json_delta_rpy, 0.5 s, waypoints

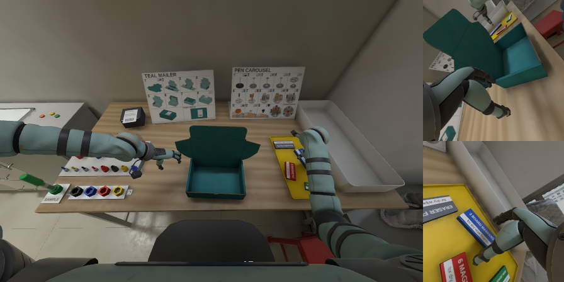R 461 -465 86, -1 0 -100, 29 -96 0, 81, tips 13 -9 104, 18 86 105, 3 88 105. L 381 173 140, 3 0 -100, -46 89 -1, 60, tips 13 -3 105, 18 -75 105, 3 -76 106. Base. Head 0 49. Camera 91 1 664, 62 0 -78, 0 -100 0

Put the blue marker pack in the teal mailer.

{"right": {"position": {"x": 15.1, "y": -37.7, "z": -34.8}, "rotation": {"roll": 0.0, "pitch": 0.1, "yaw": -4.5}, "thumb": {"thumb_x": 0.1, "thumb_y": 0.2, "thumb_z": -0.4}, "index": {"index_x": 0.0, "index_y": 0.9, "index_z": 0.0}, "middle": {"middle_x": 0.1, "middle_y": 0.2, "middle_z": 0.0}}, "left": {"position": {"x": 0.1, "y": -0.7, "z": 0.1}, "thumb": {"thumb_x": 0.2, "thumb_y": 0.0, "thumb_z": -0.1}, "index": {"index_x": -0.8, "index_y": 0.3, "index_z": 0.2}}}
